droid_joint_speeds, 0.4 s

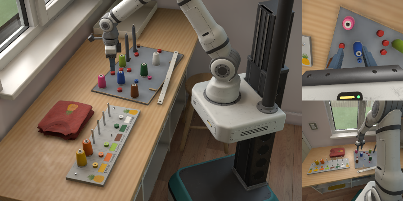R joints 38 28 104 0 48 -21, 471 -318 122, 0 0 -100, -28 -96 0, 45. Torso joints 457. Base. Camera 820 1350 1176, -24 -76 -60, -95 32 -2

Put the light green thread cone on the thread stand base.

[0.43, 0.16, -0.23, -0.02, 0.07, -0.98, 0.59, 0.000, 0.000, 0.000, 0.000]
